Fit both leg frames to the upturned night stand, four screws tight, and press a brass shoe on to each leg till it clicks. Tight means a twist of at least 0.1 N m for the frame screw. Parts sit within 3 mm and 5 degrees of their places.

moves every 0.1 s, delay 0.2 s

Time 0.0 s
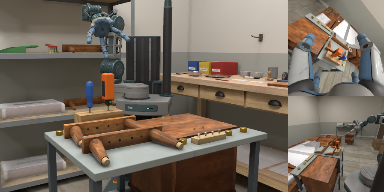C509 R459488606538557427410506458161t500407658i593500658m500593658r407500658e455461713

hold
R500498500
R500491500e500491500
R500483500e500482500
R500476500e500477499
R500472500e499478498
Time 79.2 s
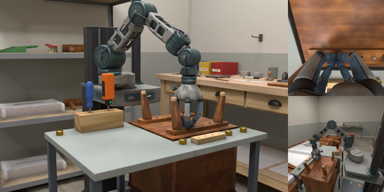C509 R543571547500600500598500479006t500487657i513500657m500512658r488500657e498461580

R500485500t500489500i510500500m500511499r490500500
R499470500499500498500t500477500i522500500m500523499r478500500
R496457501496500494500t500478500i522500500m500523499r478500500
R492451502493500490500r484500500
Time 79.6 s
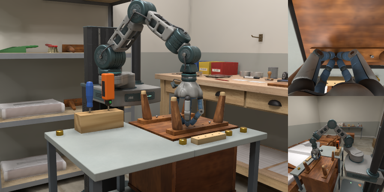C509 R543567546500600500598500479022t500479658i520500657m500520658r480500657e497460581

R489451502490501487500m500507500
R486454503489501485500i503500500
R482457504490504485500
R477459505492506486500
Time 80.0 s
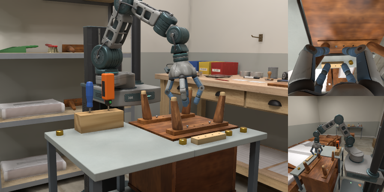C509 R540547547516598487596482480060t500461658i539500657m500539657r461500658e482449591

R472460506494509489500
R466461507497511491500
R460464508499512494500
R456468508500513496500
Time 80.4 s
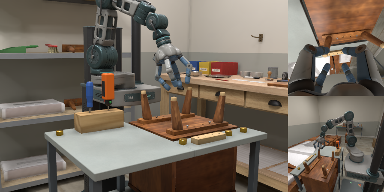C509 R530529549531591473589462474060t500460657i539500657m500539658r461500658e460442605

R454473508501514497500
R452477509501514497500
R449481509501514498500
R448484509502515499500
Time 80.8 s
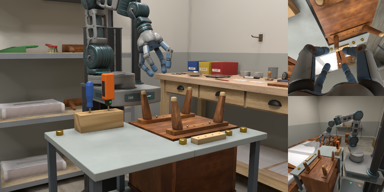C509 R512516553532589467579456458060t500460657i539500657m500539658r461500658e441441620

R448488509505515502500e479503527
R449491509509514505500e490500521
R450494508512513507500e500498514
R451498507514512507500
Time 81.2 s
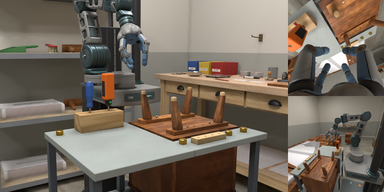C509 R490510558525590464568457440060t500460657i539500657m500539658r461500658e428443634

R452503507514511505500
R455508506512509503500
R466513505508507502500
R480515503504505501500
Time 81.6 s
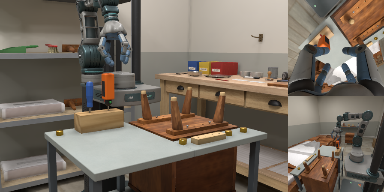C509 R469510562514597478559474423060t500460657i539500657m500539658r461500658e429443641

R492511501
hold
hold
hold
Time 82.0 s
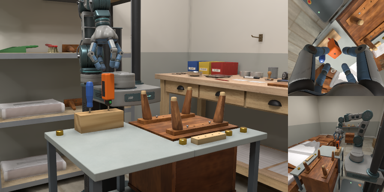C509 R461515563512598483555479419060t500460657i539500657m500539658r461500658e430442642

hold
hold
R500510500
R500522500
R500528500
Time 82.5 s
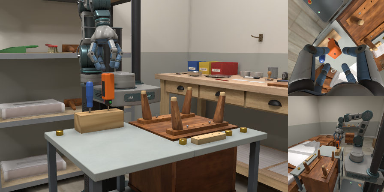C509 R462515563512598483555479419060t500460657i539500657m500539658r461500658e430442642

R500529500500501499500
R500526501
R500520501
R500511500
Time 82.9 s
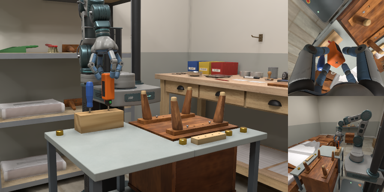C509 R462527563512598483554479418060t500460657i539500657m500539658r461500658e431442640

hold
hold
hold
R500501500t500505500i495500500m500495500r506500500
hold
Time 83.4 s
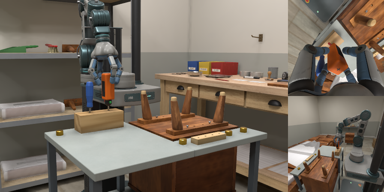C509 R462531563513598483554479419060t500460657i539500657m500539658r461500658e431441638

Rt500505500m500495500
Rt500505500i495500500m500495500r506500500
Rt500505500m500495500r505500500
Rt500505500i496500500m500495500r506500500
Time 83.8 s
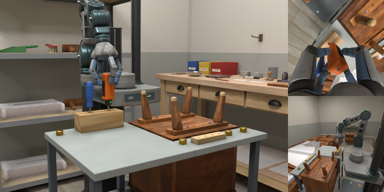C509 R462531563513598483554479419050t500466657i535500657m500534657r466500658e431441638

Rt500505500i496500500m500495500r506500500
Rt500505500i496500500m500499500r506500500
Rt500500499i499500500r500500499
Rt500512495i483500493m500480492r519500491
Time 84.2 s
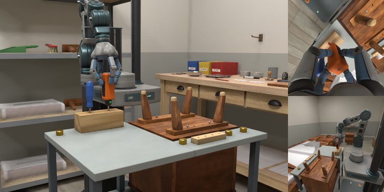C509 R462531563513598483554479419040t500471658i530500658m500531658r472500658e431441638

Rt500523488i466500481m500463480r536500479
R500498500t500532481i456500469m500454468r546500467
R500484500t500526486i462500477m500461475r539500475
R501469500t500523489i466500481m500464479r536500479
R501458500t500525487i463500477m500461475r539500475
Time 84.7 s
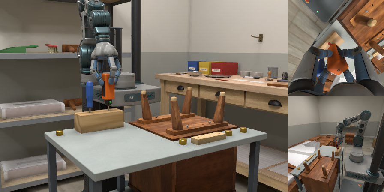C509 R462531563512598483554479418036t500473656i528500657m500528657r474500657e431441638

R501454501t500528484i459500473m500457471r543500470
R504460508t500530483i457500471m500455469r545500468
R510471518
R521482530
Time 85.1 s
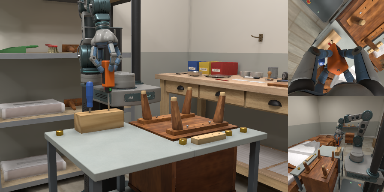C509 R462515563512598483554479418036t500473656i528500657m500528657r474500657e430442642

R531491539e471509504
R539499540e465508484
R542504537e471504463
R546507530e490498453
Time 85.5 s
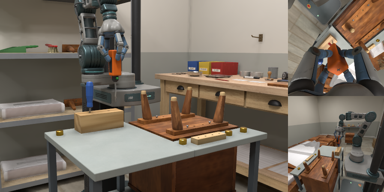C509 R470507575512598482554478418036t500473656i528500657m500528657r474500657e423446647

R549510526
R551512522
R551515515
R549519508501500500500
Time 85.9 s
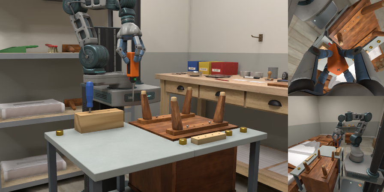C509 R489510587512598482554479418036t500473656i528500657m500528657r474500657e417445630

R544522504
R531522501
R517520499
R506511499
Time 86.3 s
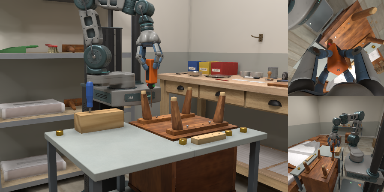C509 R509518591511598483553480418036t500473656i528500657m500528657r474500657e434442618

R502503499
hold
hold
R498502500
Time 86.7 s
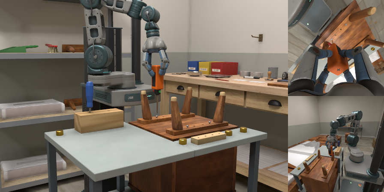C509 R514524591512598483554479418036t500473656i528500657m500528657r474500657e439441617

R498504501
R498506501
R499506501
R500506500
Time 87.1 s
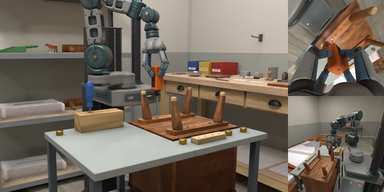C509 R514525591512598483554479418036t500473656i528500657m500528657r474500657e439441617

R500505500
R499505500
R499507500
R500508500
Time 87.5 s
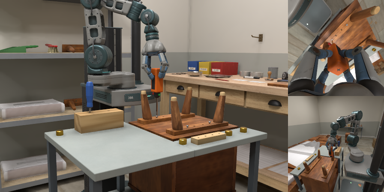C509 R514527591512598483554479418036t500473656i528500657m500528657r474500657e439441617

hold
hold
R499508499
hold
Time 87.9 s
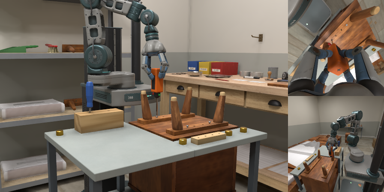C509 R514527591512598483553479418036t500473656i528500657m500528657r474500657e439441617

R499508500
hold
hold
R499508499
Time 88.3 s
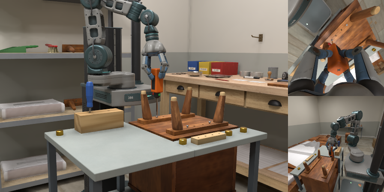C509 R514528591512598483553479418036t500473656i528500657m500528657r474500657e439441617

hold
hold
hold
R500508500
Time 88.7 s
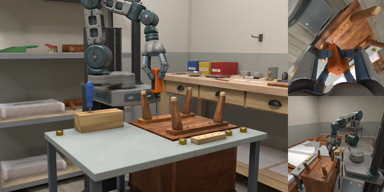C509 R514528591512598483554479418036t500473656i528500657m500528657r474500657e439441617

hold
hold
R499508499
hold
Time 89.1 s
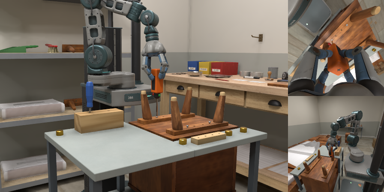C509 R514528592512598483553479418036t500473656i528500657m500528657r474500657e440441617

hold
hold
R499508500
hold
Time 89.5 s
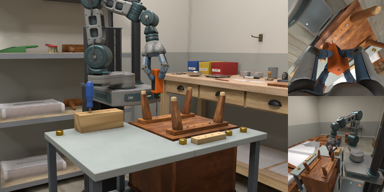C509 R514528591512598483554479418036t500473656i528500657m500528657r474500657e440441617

hold
hold
hold
hold
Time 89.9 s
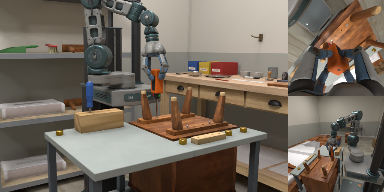C509 R514528592513598483554479418036t500473656i528500657m500528657r474500657e440441617

hold
hold
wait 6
R499495499
R501482497
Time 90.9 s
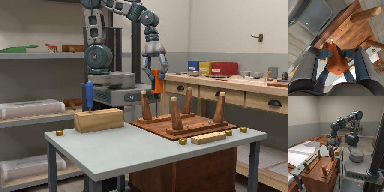C509 R514528592513598483555479419036t500473656i528500657m500528657r474500657e440441617

R508471487
R515465478
R523477466500500501500
R529485459
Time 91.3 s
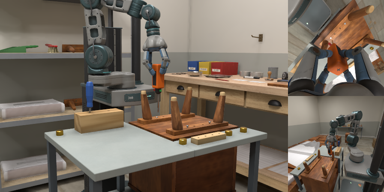C509 R515521588512598483554479418036t500473656i528500657m500528657r474500657e439441616

R531491456
R531495456
R531500455500499500500
R531504456
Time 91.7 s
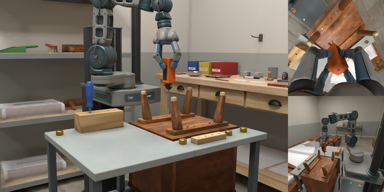C509 R527515571511598484554481418036t500473656i528500657m500528657r474500657e453441612

R529510458
R525515464
R517518475e523512483
R510518487
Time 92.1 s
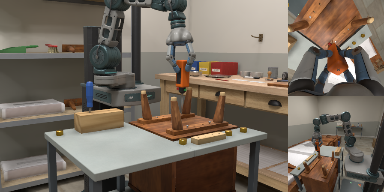C509 R539518552511598485555482419036t500473656i528500657m500528657r474500657e470443602

R503512496
hold
hold
hold
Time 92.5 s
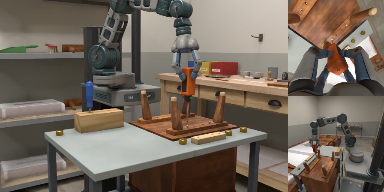C509 R542524547511598484555481419036t500473656i528500657m500528657r474500657e477447597

hold
R501502501
R501505500
R500506500
